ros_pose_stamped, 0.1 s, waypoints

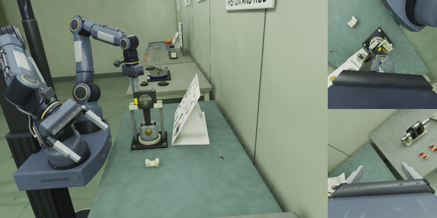R 253 -397 324, 73 -18 -66, -46 -84 -29, 110. L 316 154 298, -1 0 -100, -69 72 0, 15. Base. Camera 472 -968 631, -2 93 -37, 100 -1 -8
right_pose: {position: {x: 0.2531, y: -0.3973, z: 0.3245}, orientation: {x: -0.865, y: 0.281, z: -0.414, w: 0.031}}
right_gripper: {position: 0.1100}
left_pose: {position: {x: 0.3160, y: 0.1542, z: 0.2977}, orientation: {x: 0.373, y: -0.928, z: -0.001, w: 0.003}}
left_gripper: {position: 0.0152}
base: {forward: 0.0000, left: 0.0000, turn_left: 0.000}

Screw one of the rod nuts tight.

right_pose: {position: {x: 0.2533, y: -0.3970, z: 0.3246}, orientation: {x: -0.865, y: 0.281, z: -0.414, w: 0.031}}
left_pose: {position: {x: 0.3166, y: 0.1547, z: 0.2987}, orientation: {x: 0.373, y: -0.928, z: 0.000, w: 0.003}}
left_gripper: {position: 0.0261}
base: {forward: 0.0000, left: -0.0002, turn_left: 0.000}
